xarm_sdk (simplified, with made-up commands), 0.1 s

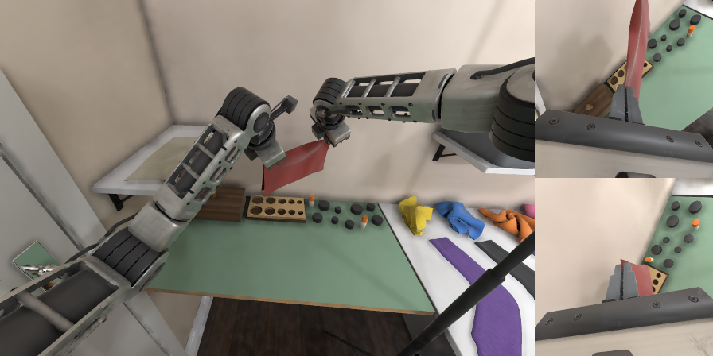R 708 -185 365, 66 -25 -71, -72 -49 -49, 2. L 591 -12 366, 65 -22 -73, -72 -49 -49, 2. Base. Head 0 34. Camera 128 0 615, 83 0 -56, 0 -100 0
right.set_servo_cartesian([708.2, -184.6, 365.2, -145.3, -29.9, -75.0])
right.set_gripper_position(14)
left.set_servo_cartesian([590.9, -12.1, 365.7, -146.2, -28.3, -73.5])
left.set_gripper_position(14)
base.move(0.0, 0.0, 0.0)
head.move(0.0, 34.3)

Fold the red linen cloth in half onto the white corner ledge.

right.set_servo_cartesian([720.3, -175.6, 390.1, -140.0, -27.8, -74.1])
right.set_gripper_position(0)
left.set_servo_cartesian([592.7, -10.0, 390.8, -140.5, -26.6, -72.6])
left.set_gripper_position(0)
base.move(0.0, -0.1, 0.0)
head.move(0.2, 34.3)
